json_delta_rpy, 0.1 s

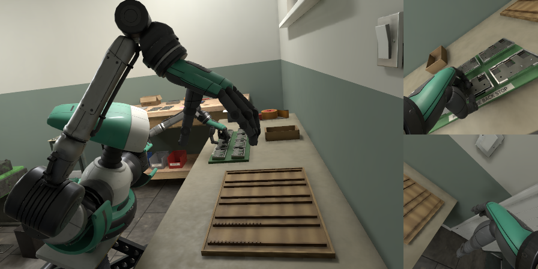R 554 -350 1174, -1 0 -100, 100 0 -1, 96, tips 15 -12 123, 21 106 124, 4 106 125, -13 107 122, -28 104 102. L 424 579 878, 3 -13 -99, -100 2 -3, 9, tips 18 -30 107, 18 -62 108, 7 -45 65, -10 -42 58, -22 -41 52. Base. Camera 627 -820 1304, -20 95 -25, 98 17 -13

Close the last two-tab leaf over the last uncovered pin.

{"left": {"grip": 0.00}}
